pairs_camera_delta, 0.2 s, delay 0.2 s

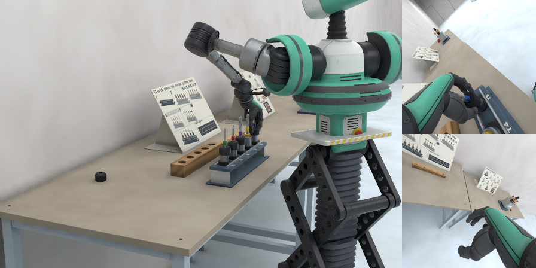R 668 -184 2444, 0 97 23, -54 -20 82, 58, tips 15 10 124, 24 83 125, 6 83 125, -10 40 66, -22 40 59. L 217 -21 2335, 0 97 23, -50 20 -84, 35, tips 15 -20 124, 24 -70 126, 6 -71 125, -10 -42 57, -22 -41 51. Base. Camera 1473, 0 -97 -24

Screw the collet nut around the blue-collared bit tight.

R: position x=+0 y=+0 z=-1 grip=+1 thumb thumb_x=+0 thumb_y=+0 thumb_z=+0 index index_x=+0 index_y=+0 index_z=+0 middle middle_x=+0 middle_y=+0 middle_z=+0 ring ring_x=+0 ring_y=+0 ring_z=+0 little little_x=+0 little_y=+0 little_z=+0 | L: position x=-2 y=+0 z=+0 rotation rx=+0.3 ry=+22.2 rz=+5.5 grip=-15 thumb thumb_x=+2 thumb_y=-26 thumb_z=-7 index index_x=-2 index_y=+16 index_z=-4 middle middle_x=+0 middle_y=+13 middle_z=-4 ring ring_x=+0 ring_y=-1 ring_z=-1 little little_x=+0 little_y=+0 little_z=+0 | base forward=+0 left=+0 turn_left=+0.0
